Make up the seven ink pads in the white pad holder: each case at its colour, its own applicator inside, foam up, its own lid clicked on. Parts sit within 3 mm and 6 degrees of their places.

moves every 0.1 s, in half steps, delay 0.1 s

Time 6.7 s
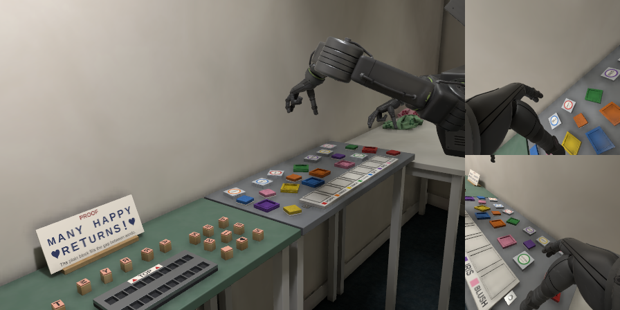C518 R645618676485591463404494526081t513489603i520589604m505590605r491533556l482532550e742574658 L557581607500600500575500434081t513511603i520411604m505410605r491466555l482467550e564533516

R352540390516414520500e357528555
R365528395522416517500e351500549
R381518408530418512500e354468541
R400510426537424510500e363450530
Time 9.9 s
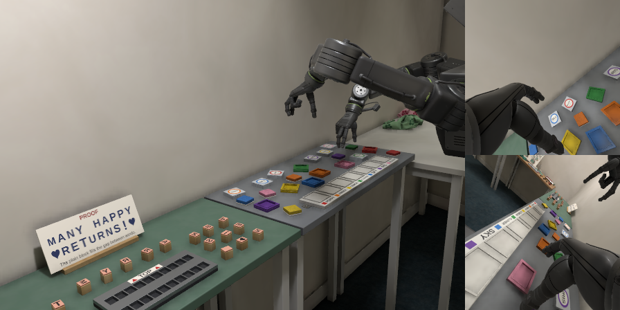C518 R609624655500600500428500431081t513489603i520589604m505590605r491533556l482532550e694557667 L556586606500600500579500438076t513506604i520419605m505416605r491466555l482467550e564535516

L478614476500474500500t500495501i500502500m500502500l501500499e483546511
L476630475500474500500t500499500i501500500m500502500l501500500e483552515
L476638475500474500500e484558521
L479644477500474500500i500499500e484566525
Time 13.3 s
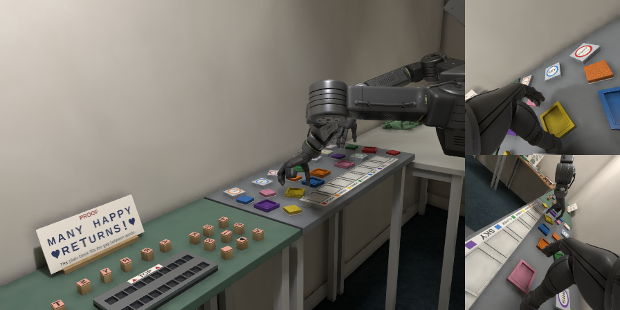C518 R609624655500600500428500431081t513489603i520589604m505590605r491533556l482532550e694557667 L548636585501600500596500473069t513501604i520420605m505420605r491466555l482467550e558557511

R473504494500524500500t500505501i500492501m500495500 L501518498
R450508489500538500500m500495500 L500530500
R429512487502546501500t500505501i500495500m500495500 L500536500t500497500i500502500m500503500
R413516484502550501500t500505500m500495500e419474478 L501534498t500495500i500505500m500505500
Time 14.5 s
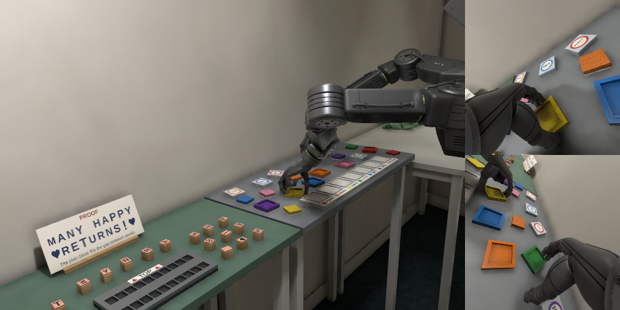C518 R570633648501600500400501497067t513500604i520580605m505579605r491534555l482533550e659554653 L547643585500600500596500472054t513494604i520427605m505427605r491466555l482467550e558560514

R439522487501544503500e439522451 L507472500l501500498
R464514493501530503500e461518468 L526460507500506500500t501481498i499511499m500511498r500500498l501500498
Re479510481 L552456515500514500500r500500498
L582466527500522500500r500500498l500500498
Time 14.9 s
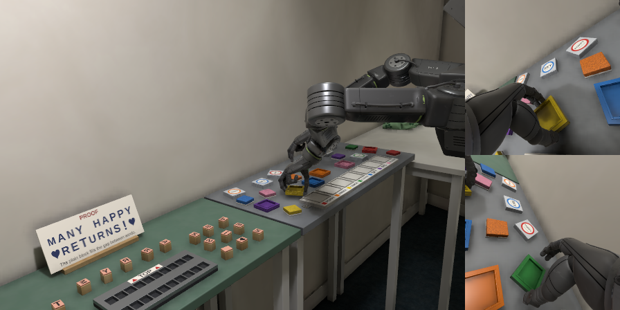C518 R562636647500600499401500516068t513499604i520580605m505579605r491534555l482532550e651556647 L550639586500600500595500469053t513493605i520428605m505428605r492466552l483467547e558558514

R501500498502502501500 L606478535500526500500t501480498i500510500m500510499r500500498l500500498
R503500499 L621490541500528500500e503498557
L627496542501530498500m500509499r500500498l500500498e507500569
L627498542501530498500e510500576
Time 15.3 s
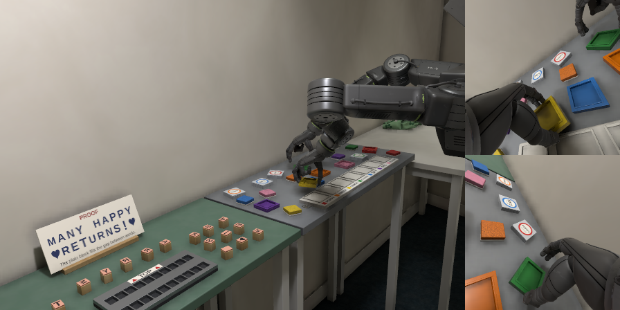C518 R562636647500600500401500516068t513499604i520580605m505579605r491534555l482532550e651556646 L564636591500600500591500458053t513494605i520428605m505428605r492466550l482467545e558557521

L624498540500530500500e512502577
L611498534500530500500e515504572
L594500528500530500500r500499499l500499499
L565508518501528498500
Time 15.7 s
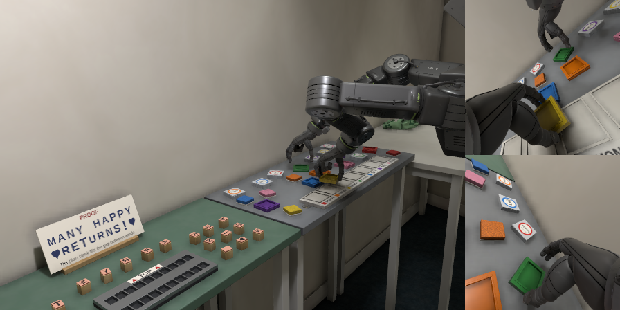C518 R562636647500600500401500516068t513499604i520580605m505579605r491534555l482532550e651556646 L583636597499600500583500444053t513494605i520428606m505428605r492466549l482467544e561557533

L537514510501524498500
L517514504500518500500
L507508500500510500500
Lt502480497r500499499l500499499
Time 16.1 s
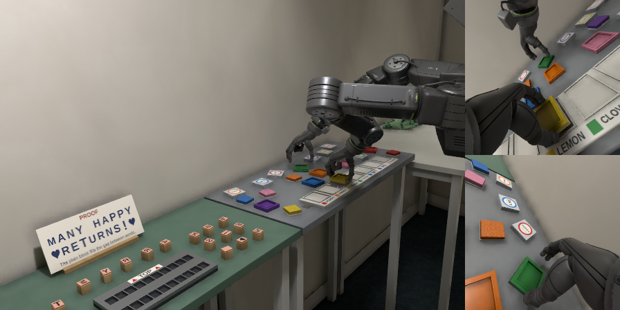C518 R562636647500600500401500516068t513499604i520580605m505579605r491534555l482532550e651556646 L589638599500600500575500434053t513494605i520428606m505428605r492466548l482466543e561558535

hold
hold
hold
hold
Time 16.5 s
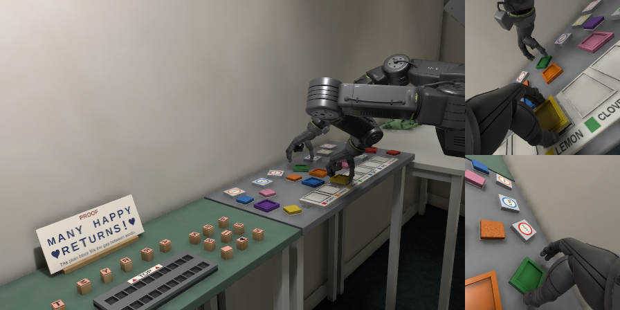C518 R562636647500600500401500516068t513499604i520580605m505579605r491534555l482532550e651556646 L589638599500600500574500433053t514493604i520428606m505428605r492465547l481465542e561559534

R506500499
hold
hold
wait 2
R501506498500502500500e499518502 L500500500
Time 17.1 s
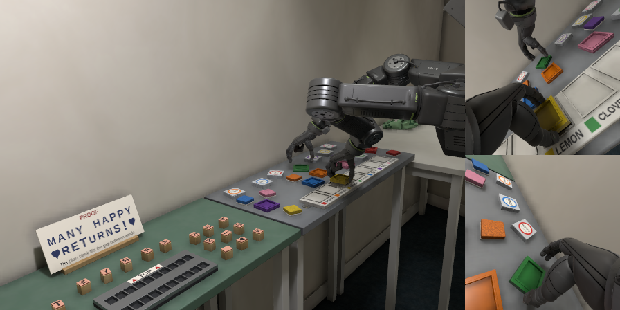C518 R562636647500600500401500517068t513499604i520580605m505579605r491534555l482532550e651556646 L589638599500600500574500433053t514493604i520428606m505428605r492465547l481465542e561559534

R502516497e499524502 L498504499500502500500
R504528498e499538504 L500508500
R504534498t500505500i500497500m500497500e501546506 L500510500
R503532499t500507500i500495500m500495500e503546507 L501508498
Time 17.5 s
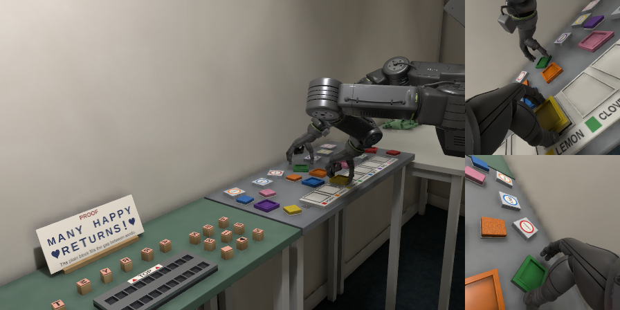C518 R562640647500600500402500517067t513500604i520579605m505579605r491534555l482532550e651560647 L589639599500600500574500433053t514493604i520428606m505428605r492465547l481465542e561559534

R503524499m500495500e501538503 L499504497
R503514499t500506500i500495500m500495500e502524501 L503502499
Rt500506500i500495500m500495500e500514500 L503500502
R504502498t500501500i500495500m500499500 L504502501
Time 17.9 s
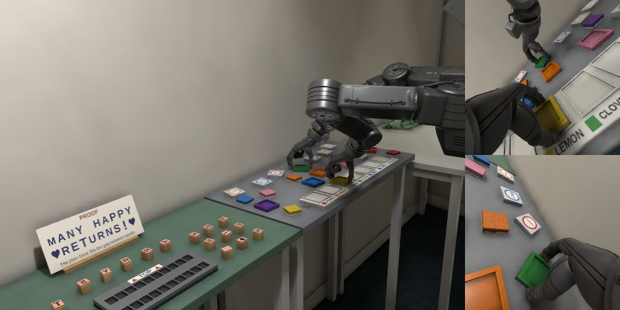C518 R562643647500600500402500517055t513506604i520574605m505574605r491534555l482532550e652564648 L589640599500600500574500433053t514493604i520428606m505428605r492465547l481465542e561560534

Rt500505500i500498500m500498500 L503502499
Rt500513500i500496500m500495499r500500498l500501498
Rt501520499i499493500m500492499l500500498
Rt501520498i499491500m500491499r500500498
Rt501520498i499490500m500490499r500500498l501500498
Rr500500498
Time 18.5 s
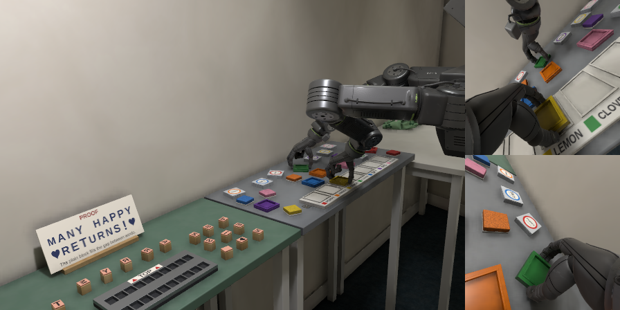C518 R562643647500600500402500517053t513507605i520573605m505573605r492534552l483533547e652564648 L589640599500600500574500433053t514493604i520428606m506428605r492465547l481465542e561560535

Rr500500498l501501498
Rr500500498l500500498 Lt501485499i499508500m500508499r500499500
Lt500495500i500503500m500503500
Rr500500498l500500498 L501498498t500501500i500499500m500499500r500501500
Lt500501500r500501500
Lt500501500i500498500m500498500
R504488498r500501498l500501499e504502505 Lt500502500i500497500m500497500
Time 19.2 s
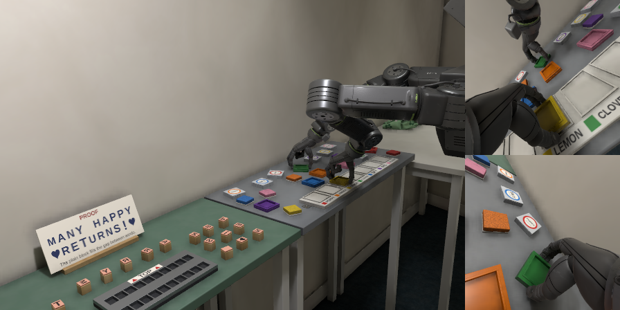C518 R562643647500600500402500517053t513507605i520573605m505573605r492534549l482533544e652564648 L589640599500600500574500433057t513496604i520426606m506426605r492465547l482465542e561560534

R506474494500502500500e511500512 L500492500t500506500i500494500m500494500r500500501l500500501
R520456484500508500500e525494524 L501480498r500501503l500501503
R537446469500514500500e538476530 L497466493t499503500i500498500m500498500r499499504l501502505
R562450449500522500500 L477464473500504500500r500501505l500501503
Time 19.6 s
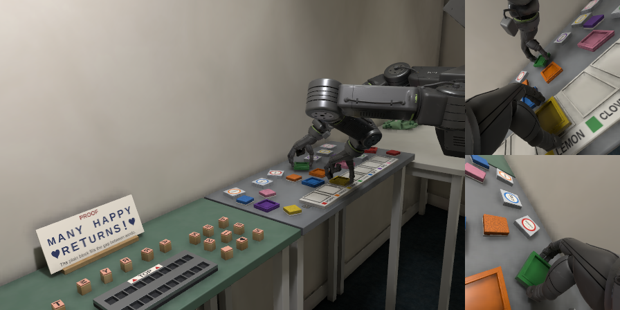C518 R564638645500600500402500520053t513507605i520573605m505573605r492535548l482534544e655563651 L588638599500600500574500433067t513501604i520421606m506421605r492466549l482466545e561558533

R581462434502526501500 L455470449500510500500t499496500i499502500m500503500r500501506l501501505e486472415
R595476421500530500500 L433480428500516500500t500494500i499504500m500505500e481486368
R603488415500532500500 L420490414500520500500t500494500e485514335
R606496411500532500500 L414496408500522500500t500495500i500504500m500505500e499542318
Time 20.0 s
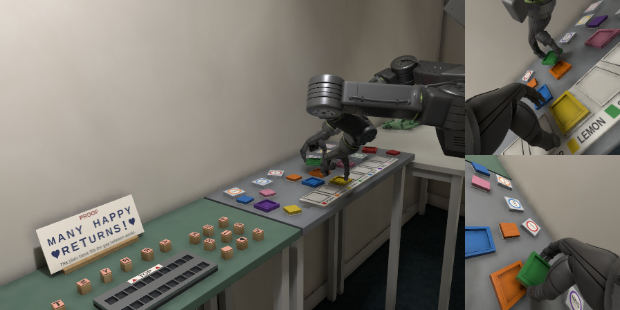C518 R577634635500600500406500535053t513507605i520573605m505573605r492535548l482534544e662557655 L580634590500600500569500428058t513496604i520424606m506425605r492467555l482467550e558556516

R607498412500532500500 L411498406500522500500i500504500e515542316
R606500414500532500500 L411500406501524503500t500497500i501500500m500501500e530538322
R603502419498532499500 L409498405501524503500t500491500i500503500m500504500r500500499l500500499e544528345
R589510429498532499500e483506489 L412498404501524503500t500498500i500499500m500501500r500499500l500500501e548520360
